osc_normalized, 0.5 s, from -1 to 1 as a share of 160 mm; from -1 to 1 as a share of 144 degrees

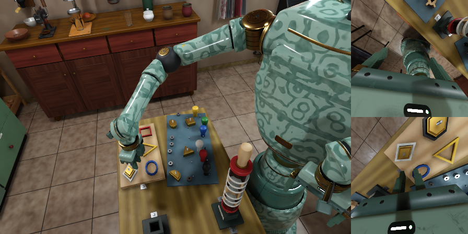R 543 -345 99, 0 -1 -100, -79 -61 0, 22. L 282 157 220, 4 0 -100, 0 -100 0, 110. Base. Camera 687 140 810, -42 -58 -70, -78 63 -6

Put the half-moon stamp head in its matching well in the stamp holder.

[-0.544, 0.483, -0.066, 0.001, -0.001, 0.079, 0.59, 0.000, 0.000, 0.000, 0.000, 0.000, 0.000, -1.00, 0.000, 0.000, 0.000]
